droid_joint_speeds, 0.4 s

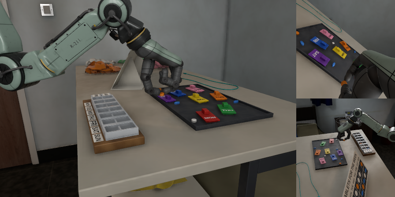R joints 26 16 106 19 -89 -28, 615 -168 59, 1 0 -100, 99 13 1, 1, tips 22 40 129, 24 69 131, 8 53 76, -13 51 68. Torso joints 623. Base. Camera 448 -745 230, 20 94 -29, 98 -22 -3

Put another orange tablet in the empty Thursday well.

[0.32, -0.42, 0.57, 0.17, -0.23, -0.19, 1.00, 0.000, 0.000, 0.000, 0.000, 0.000, 0.000, 0.000, 0.000, 0.000, 0.000, 0.000, 0.000, 0.000, 0.000, 0.000, 0.000]
